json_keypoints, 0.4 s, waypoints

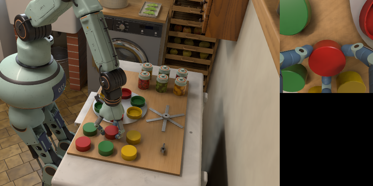R 418 -263 36, 0 0 -100, 90 43 0, 51, tips 0 -32 145, 29 18 146, -29 17 146. Base. Camera 632 -1138 885, -11 80 -59, 98 18 8
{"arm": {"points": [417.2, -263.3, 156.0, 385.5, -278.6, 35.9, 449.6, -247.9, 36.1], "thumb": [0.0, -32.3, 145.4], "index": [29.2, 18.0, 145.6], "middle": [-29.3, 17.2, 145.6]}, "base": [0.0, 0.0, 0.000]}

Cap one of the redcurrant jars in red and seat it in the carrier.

{"arm": {"points": [440.2, -214.3, 201.6, 415.2, -226.6, 81.5, 466.0, -202.2, 81.7], "thumb": [0.0, 3.3, 127.1], "index": [-13.4, -7.5, 115.9], "middle": [12.8, -7.3, 116.2]}, "base": [0.1, 0.1, 0.000]}
